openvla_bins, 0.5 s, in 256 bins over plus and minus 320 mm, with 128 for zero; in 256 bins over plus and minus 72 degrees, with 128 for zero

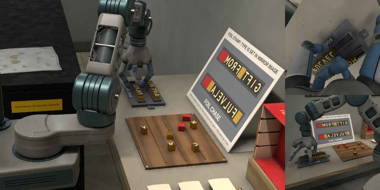R -25 -42 1812, -5 90 42, 97 -6 23, 32, tips 0 -27 157, 125 0 136, 0 24 157, 24 0 98. Base. Camera 758, 5 -91 -42

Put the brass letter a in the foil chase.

128 125 127 128 128 128 41 128 128 128 128 128 128 128 128 128 128 128 128 128 128 128
